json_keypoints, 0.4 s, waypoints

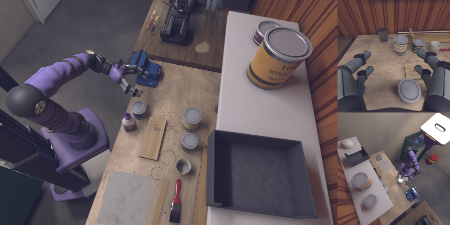R 416 -62 209, 65 -68 -35, -72 -69 1, 92, tips 18 -54 146, 18 54 146, -18 54 146, -18 -54 146. Camera 181 -572 949, 30 38 -87, 84 -55 5
{"arm": {"points": [338.5, 19.6, 251.3, 456.1, -23.1, 208.5, 375.6, -100.3, 209.5], "thumb": [18.4, -53.6, 146.4], "index": [18.4, 54.0, 146.5], "middle": [-18.4, 54.0, 146.5], "ring": [-18.4, -53.9, 146.5]}}

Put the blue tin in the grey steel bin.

{"arm": {"points": [336.7, 29.9, 242.5, 435.1, -44.4, 194.3, 334.7, -93.4, 194.5], "thumb": [18.4, -53.9, 146.1], "index": [18.4, 53.6, 146.0], "middle": [-18.4, 53.6, 146.0], "ring": [-18.4, -53.6, 146.0]}}
